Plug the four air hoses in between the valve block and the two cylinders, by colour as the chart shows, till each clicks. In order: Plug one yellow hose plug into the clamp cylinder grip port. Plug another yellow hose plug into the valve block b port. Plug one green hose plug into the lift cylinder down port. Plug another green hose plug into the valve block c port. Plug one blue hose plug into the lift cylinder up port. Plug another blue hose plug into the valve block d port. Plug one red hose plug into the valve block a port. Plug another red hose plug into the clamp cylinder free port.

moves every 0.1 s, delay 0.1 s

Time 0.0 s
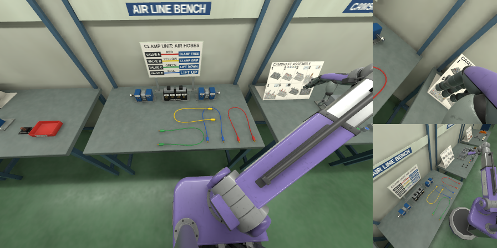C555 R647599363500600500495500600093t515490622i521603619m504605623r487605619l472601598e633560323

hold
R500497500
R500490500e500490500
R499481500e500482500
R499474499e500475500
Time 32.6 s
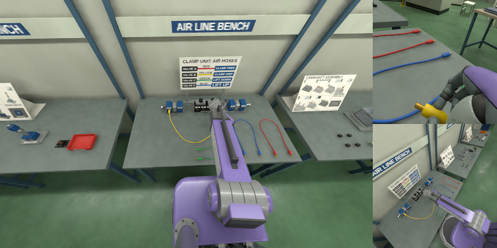C555 R580693389535590527561500421000t517535605i519558603m507532575r492528567l483530559e542644371

R454500526500468500500
R453500526501467501500
R453500527501467501500m500501498r499501498l501500500
R452502528501467501500
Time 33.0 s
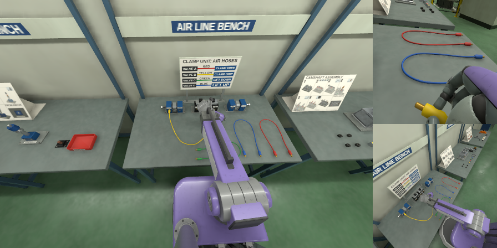C555 R561693400521590539589499455000t517536605i519558603m507532572r492528565l483531557e527644366

R453504528500467501500
R458509527500470501500
R467515526501476501500
R478517522501484501500
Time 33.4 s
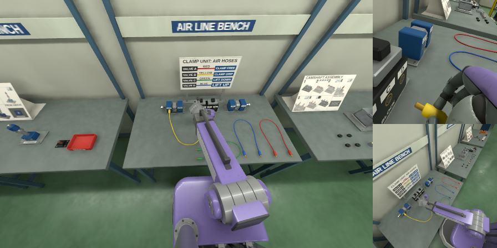C555 R541695412502590543600499497000t518536605i519558603m507533570r492529565l483531557e518645364

R490515516501492501500
R498509510
R501504505
hold
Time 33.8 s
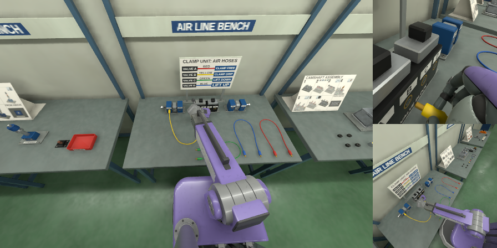C555 R535701419495590544599500512000t518536605i519558603m507533570r492529565l483531557e516650367

hold
R501499499
hold
R500499502498499500500
R500499504497499500500
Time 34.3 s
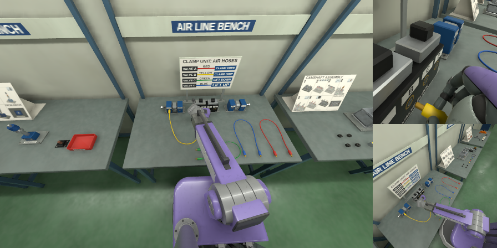C555 R535702419495590544599500512000t518536605i519558603m507533570r492529565l483531557e516651367

R501499505497499500500
R501499504t504527474i506475479r500500498
R501499505
R500499506
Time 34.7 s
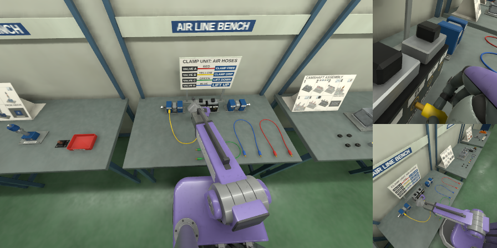C555 R535702421494591541599500513000t518536605i519558604m507533570r492529565l483531557e516650370

R499499508
R497500510
R496501512
R496501512
